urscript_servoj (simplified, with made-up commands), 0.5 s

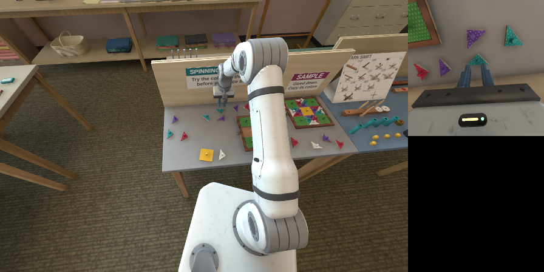R joints -22 50 83 0 46 4, 644 231 63, 1 0 -100, -30 95 0, 22. Torso joints 539. Base. Camera -9 169 736, 52 14 -84, 25 -97 0
servoj([-0.3775, 0.8811, 1.4529, -0.0054, 0.8031, 0.0762])
rq_move(204)
set_torso([0.539])
set_base([0.000, 0.000, 0.0000])

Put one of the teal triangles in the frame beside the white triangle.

servoj([-0.3831, 0.9113, 1.4440, -0.0008, 0.7817, 0.0791])
set_base([0.000, 0.000, 0.0005])
